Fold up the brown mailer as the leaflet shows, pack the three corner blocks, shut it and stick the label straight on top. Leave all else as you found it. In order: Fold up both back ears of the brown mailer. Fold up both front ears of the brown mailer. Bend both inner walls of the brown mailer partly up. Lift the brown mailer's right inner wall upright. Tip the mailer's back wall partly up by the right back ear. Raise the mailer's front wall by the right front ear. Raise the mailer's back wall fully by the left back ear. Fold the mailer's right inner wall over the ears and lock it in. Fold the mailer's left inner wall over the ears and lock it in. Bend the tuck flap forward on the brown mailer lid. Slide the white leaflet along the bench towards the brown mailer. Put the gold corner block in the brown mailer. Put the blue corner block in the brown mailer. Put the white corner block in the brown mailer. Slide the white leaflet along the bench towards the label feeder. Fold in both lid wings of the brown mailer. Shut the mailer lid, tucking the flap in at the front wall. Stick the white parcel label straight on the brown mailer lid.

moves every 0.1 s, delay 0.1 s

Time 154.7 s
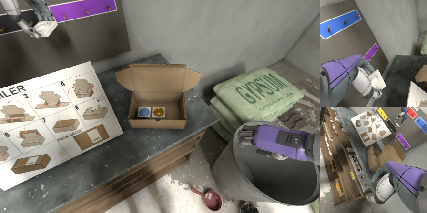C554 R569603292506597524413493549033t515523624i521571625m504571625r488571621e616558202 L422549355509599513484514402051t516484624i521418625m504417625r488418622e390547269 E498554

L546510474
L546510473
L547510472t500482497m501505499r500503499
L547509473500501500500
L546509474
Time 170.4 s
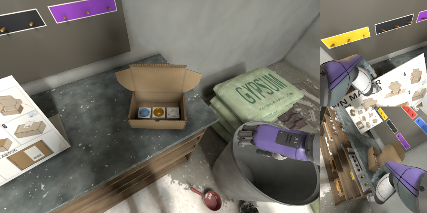C554 R569603292506597524413493549033t515523624i521571625m504571625r488571621e616558202 L349570302536593506550486414024t515473624i521434625m504434626r488433622e383560229 E498554

L497489504500499500500
L500498501
hold
L500500500
R498498506499504502500t500499500i500501500m500501500r500501500 L511498503503501502500t500502500i500499500m500498500r500498500
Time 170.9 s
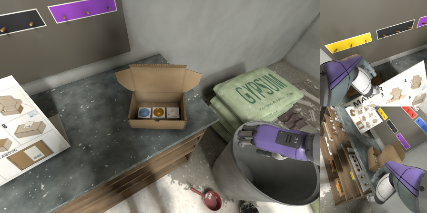C554 R569603292506597524413493549033t515523624i521571625m504571625r488571621e616558202 L348564305536593506550486415029t515475624i521431625m504431625r488431621e381555231 E498554

R494495517497510505500 L531493508509503506500
R491493526496514507500m500501500r500501500 L547489512514504509500t500503500i500498500m500498500r500498500
R490493529495516508500t500499500 L553488514516504509500
R490493528495517508500t500499500i500501500m500501500r500501500 L553490514515504508500t500502500i500498500m500498500r500498500
R490492527495517508500 L552494515513504507500
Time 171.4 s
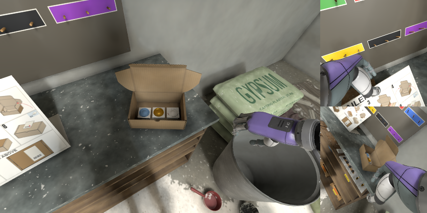C554 R565601300502598518424489564035t515522624i521572625m504572625r488573621e619560213 L364561310526594521547506412033t515478624i521429625m504429625r488428621e386567229 E498554

R490492527496516509500t500498500i500501500m500501500r500501500 L551498516510505505500t500502500i500498500m500498500r500498500
R490492528496516509500 L551503518507506503500
R490492527496516509500i500501500m500501500r500501500 L549508519503506501500m500499500r500499500
R490492528495517508500 L548514521500506500500m500499500r500499500
R490493528495517508500t500499500i500501500m500501500r500501500 L546517522498506498500t500501500i500499500m500499500r500499500
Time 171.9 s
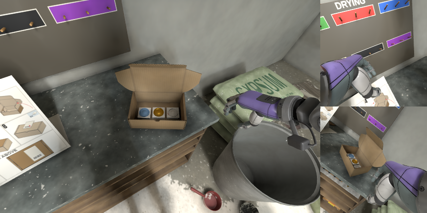C554 R560597314491599510448487585038t515520624i521573625m504573625r488574621e620562230 L390560319520592533538524411038t515480624i521426625m504427625r488426621e393576229 E498554

R490493528495517509500 L546520522496506497500e503503517
R490492527496516509500i500501500m500501500r500501500 L545521522495506497500t500501500i500499500m500499500r500499500e503503520
R490492527496516508500 L545521522495507497500e504503522
R490492527496517508500t500499500i500501500m500501500r500501500 L544521522495507497500t500501500i500499500m500499500r500499500e507503524
R490493527495517508500r500501500 L544522522495506496500
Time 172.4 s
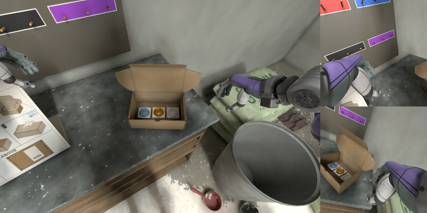C554 R554593328479598505477490597040t515519624i521574625m504575626r488575621e614571245 L414570330526593524528517406040t515480624i521425625m504425625r488425622e394577238 E498554

R490493528495517509500t500498500i500501500m500501500r500501500 L545522522495506496500t500502500m500499500r500499500
R490493528495516508500 L544521522495506497500
R487491530496514508500t501501500i500499500m500499500r500499500 L544520522495506497500i500499500r500499500
R483488535497510508500 L544521522495506497500
R480487538499505508500t500501500r500496500 L543517525496506496500t500498500i500502500m500501500r500502500
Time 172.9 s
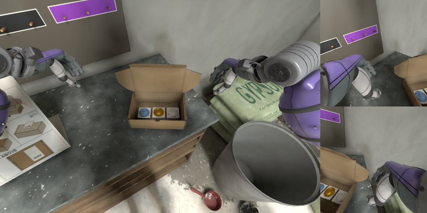C554 R548589343466594505508498600043t515518624i521575625m504576626r488576621e602579262 L438582341534593512518506402043t515482624i521425625m504424625r488424622e402580254 E498554

R479486538500500506500t500507499i500496499m500497499 L540508530497506496500t501492499i500505499m500502499r500502500
R484490528501498504500t500501500i500498500m500497500r500498500 L534498533498506495500t500496500i500504500m500504500r500504500
R492494514t500505500i500497500m500498500r500499500 L528491534500505495500t501493500i500504500m500503500r500503500
Rt501513498i500492499m500496499 L518490526501503496500t500501501i500500501m500501501r500502500
Rt500501500i500499500m500499500 L508494512t500496500i500503500m500501500r500501500
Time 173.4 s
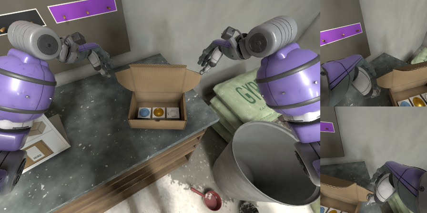C554 R539583358457590504510500599035t515522624i521572625m504572625r488572621e591578276 L457585357541591503508499400034t515477624i521428625m504427625r488427621e415580271 E498554

Rt500497501 Lt500502500i500499500
Ri500504501
Rm500501500 Li500499500
hold
R500501500t500502500i500498500m500498500r500498500 L501501500t500498500i500503500m500503500r500503500
R496508501t500505499m500499500r500497500 L504508500t500497500i500502500m500501500
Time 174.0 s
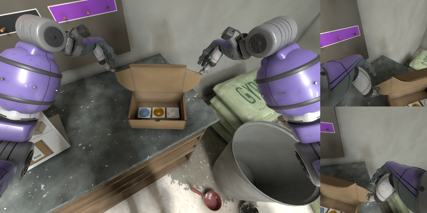C554 R539583358457590505510500599034t515523625i521571625m504571625r488572621e591578276 L459583360543590503507500400034t515477624i521429625m504428625r488428621e417579274 E498554

R492517501t500503500i500498500m500498500r500498500 L508517500t501489498i500506499m500503499r500505500
R490521501t500502500r500496500 L510521501t500497500i500504500m500504500
R490521501t501509498i500494499m500497499r500495500 L510520501t500497500i500503500m500502500r500505500
R491518501t500501500i500498500m500498500r500499500 L509518501t500489497i500507498m500504499
R493515501t500503500i500495500m500496500r500495500 L507515501t499499501i500503500m500503500r500504500
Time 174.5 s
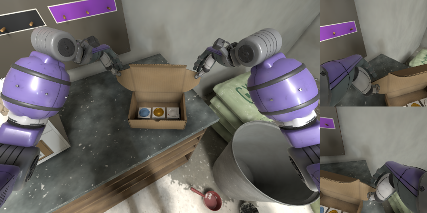C554 R535591359457590505510500599026t515528624i521568625m504569625r488567621e589581274 L463590360543590503507500400023t516471624i521434625m504433625r488434621e419582272 E498554

R496509500500501500500t499500501i500497501m500496501 L504509500t499500501i500503500m500504500r500503500
R498504499500502500500t500503500i500495500m500496500 L501504499500499500500t499503502i500500501m500503501r500504500
R500500499500502500500t500503500i500495500m500495500r500496500 L500500499500498500500t500498501i500503501m500504501
Rt500504500i500494500m500495500r500495500 L500500499500498499500t500496500m500504500r500505500
R500500500500502500500m500495500 L500500500500498499500t500495500i500504500m500505500
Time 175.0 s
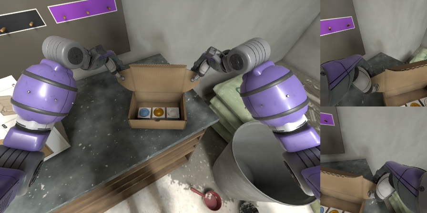C554 R533595359457590506512500599015t515532624i521561625m504563625r488562621e587583273 L465595360543590504508500400015t515468624i521439625m504437625r488439622e421584271 E498554

Rt500503500i500494500m500495500r500495500 L500500500500498500500t500494498i500504499m500502499r500505500
R500500499500502501500t500504500i500494500m500495500r500495500 L500499499500498500500t502485495i500509497m500505498r500504500
R500500498500503501500t500504500i500494499m500495500r500495500 L500500498500497500500t503475489i499515494m500507497r500504500
R499500496500509501500t500504500m500495500r500500499 L500500497500492499500t504471486i499516493m500509497r501506498
R499500495500515501500t500502499m500499499r500499500 L501500495500485498500r501507497
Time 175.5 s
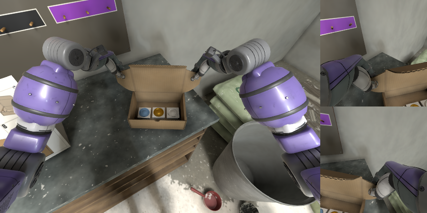C554 R534595359457590507516500599002t515537624i521553626m504555625r487555622e587584272 L465595360543590505512500401000t515459623i521446624m504444624r487443622e421585270 E498554

R499500494500518502500t501514495i499492497m500497498r500497499 L501500494500482498500i499515493m501507497r501507497
R498501493501518502500t503526489i498485494m501494496r501496498 L501500493501481498500
R497501493501518501500t504532484i498482491m501491495r501493497 L502500493501481498500t504473486
R497501494501519501500 L502501494501481498500
R497501494501519502500i500481491m500491496r501494498 L502501494500481499500
